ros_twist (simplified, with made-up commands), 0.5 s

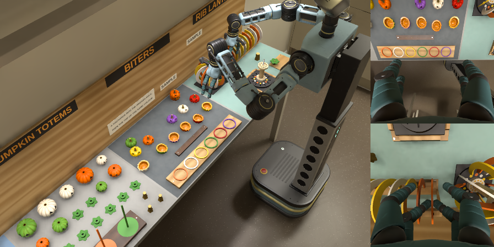R 560 -5 135, 0 0 -100, -1 100 0, 51, tips 19 -39 134, 19 28 134, -19 8 129, -19 -8 129. L 338 458 339, 0 0 -100, 0 -100 0, 112, tips 19 66 131, 19 -66 131, -19 -66 131, -19 66 131. Base. Camera -385 1499 1514, 44 -50 -75, -76 -64 -2

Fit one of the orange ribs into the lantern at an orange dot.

right_twist: {linear: {x: -0.001, y: 0.000, z: 0.045}, angular: {x: 0.00, y: 0.00, z: 0.00}}
right_gripper: {position: 0.057}
right_thumb: {thumb_x: 0.000, thumb_y: 0.000, thumb_z: 0.000}
right_index: {index_x: 0.000, index_y: 0.000, index_z: 0.000}
right_middle: {middle_x: 0.000, middle_y: 0.000, middle_z: 0.000}
right_ring: {ring_x: 0.000, ring_y: 0.000, ring_z: 0.000}
left_twist: {linear: {x: 0.000, y: 0.000, z: 0.000}, angular: {x: 0.00, y: 0.00, z: 0.00}}
left_gripper: {position: 0.112}
left_thumb: {thumb_x: 0.000, thumb_y: 0.000, thumb_z: 0.000}
left_index: {index_x: 0.000, index_y: 0.000, index_z: 0.000}
left_middle: {middle_x: 0.000, middle_y: 0.000, middle_z: 0.000}
left_ring: {ring_x: 0.000, ring_y: 0.000, ring_z: 0.000}
cmd_vel: {linear: {x: 0.000, y: 0.000}, angular: {z: 0.000}}
